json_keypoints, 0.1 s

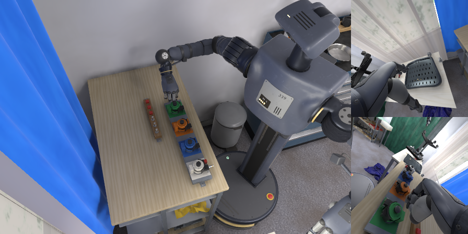R 246 -415 122, 9 19 -98, 39 90 20, 0, tips 21 44 81, 17 47 124, 6 44 75, -10 41 67, -22 39 60. L 379 360 400, 0 0 -100, -100 0 0, 96, tips 15 12 123, 21 -106 124, 4 -106 125, -13 -107 122, -28 -104 102. Base. Camera 809 235 1199, -38 -43 -82, -75 66 0
{"right": {"points": [235.9, -437.1, 239.1, 242.3, -423.8, 119.6, 250.1, -405.8, 123.7], "thumb": [21.5, 43.9, 80.6], "index": [17.3, 47.2, 124.3], "middle": [5.9, 43.6, 74.6], "ring": [-10.1, 40.5, 66.7], "little": [-22.1, 39.1, 59.8]}, "left": {"points": [379.4, 359.6, 520.0, 321.3, 359.5, 400.0, 437.3, 359.6, 399.9], "thumb": [15.1, 12.0, 123.1], "index": [21.1, -105.7, 124.2], "middle": [4.0, -106.2, 125.3], "ring": [-12.5, -106.9, 121.5], "little": [-28.1, -104.4, 102.2]}, "base": [0.0, 0.0, 0.000]}

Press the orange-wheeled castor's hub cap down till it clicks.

{"right": {"points": [250.5, -402.2, 233.0, 257.1, -388.8, 113.5, 264.9, -370.9, 117.6], "thumb": [21.9, 44.2, 81.0], "index": [17.1, 47.3, 124.6], "middle": [5.8, 43.3, 74.8], "ring": [-10.1, 40.5, 66.6], "little": [-22.1, 39.2, 59.8]}, "left": {"points": [379.7, 360.0, 519.6, 321.6, 359.9, 399.7, 437.6, 360.0, 399.6]}}
